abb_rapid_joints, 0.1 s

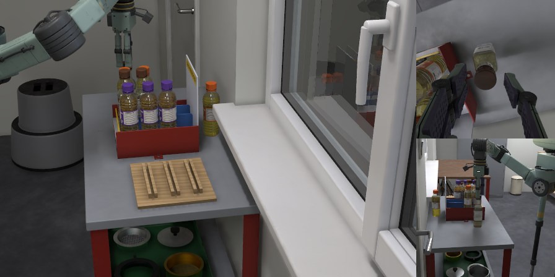R joints 68 113 -69 112 119 -99 -96, 624 -33 191, 0 0 -100, 54 84 0, 50. Torso joints 612. Base. Camera 61 -1822 816, 38 82 -43, 91 -42 0
MoveAbsJ [67.6,112.6,-68.6,112.4,119.3,-99.4,-96.0], vmax, fine, tool0;
g_MoveTo 49.7;
Set_torso [611.8];
Set_base [0.0,0.0,0.0];

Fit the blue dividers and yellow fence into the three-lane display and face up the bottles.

MoveAbsJ [68.0,111.6,-70.8,114.5,117.7,-97.1,-95.6], vmax, fine, tool0;
g_MoveTo 38.7;
Set_base [-0.1,0.0,0.0];
